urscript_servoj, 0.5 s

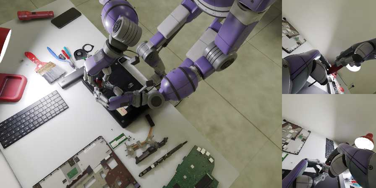R joints 63 12 -56 110 -9 -102 73, 491 -8 151, 4 3 -100, 94 -34 3, 7, tips 27 37 122, 24 58 123, 7 60 123, -10 43 55. L joints 32 4 -12 76 125 -36 -41, 497 -13 107, 21 -98 -2, -98 -21 -5, 10, tips 15 -30 124, 21 -55 126, 4 -54 125, -10 -35 99. Torso joints 233. Base. Camera 655 340 788, -35 -30 -89, -76 65 8
servoj([1.1062, 0.2153, -0.9859, 1.9228, -0.1599, -1.7801, 1.2761]) # right
rq_move(236) # right
set_thumb([0.027, 0.037, 0.122]) # right
set_index([0.024, 0.058, 0.123]) # right
set_middle([0.007, 0.060, 0.123]) # right
set_ring([-0.010, 0.043, 0.055]) # right
servoj([0.5647, 0.0630, -0.2094, 1.3260, 2.1839, -0.6233, -0.7086]) # left
rq_move(229) # left
set_thumb([0.015, -0.030, 0.124]) # left
set_index([0.021, -0.055, 0.126]) # left
set_middle([0.004, -0.054, 0.125]) # left
set_ring([-0.010, -0.035, 0.099]) # left
set_torso([0.233])
set_base([0.000, 0.000, 0.0000])

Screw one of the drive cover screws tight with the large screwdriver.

servoj([1.1221, 0.3162, -0.9984, 1.9827, -0.0200, -1.6120, 1.0848]) # right
rq_move(255) # right
set_thumb([0.015, 0.050, 0.117]) # right
set_index([0.023, 0.055, 0.123]) # right
set_middle([0.006, 0.053, 0.120]) # right
rq_move(230) # left
set_thumb([0.015, -0.029, 0.124]) # left
set_middle([0.004, -0.055, 0.125]) # left
set_base([0.000, 0.000, 0.0001])
